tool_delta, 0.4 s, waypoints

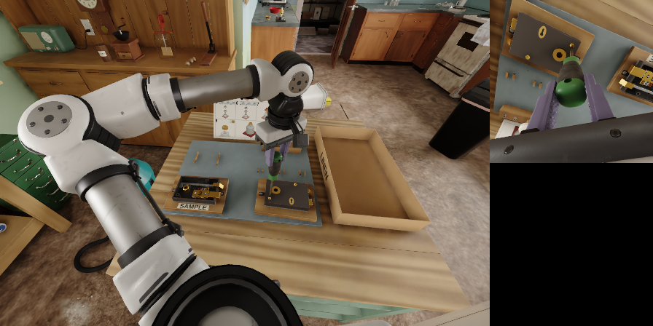R 84 362 357, 0 100 2, -87 1 -49, 31. Base. Camera 613, 0 73 69, 100 0 0

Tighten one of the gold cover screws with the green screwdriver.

R501504500499499392491 B500500500
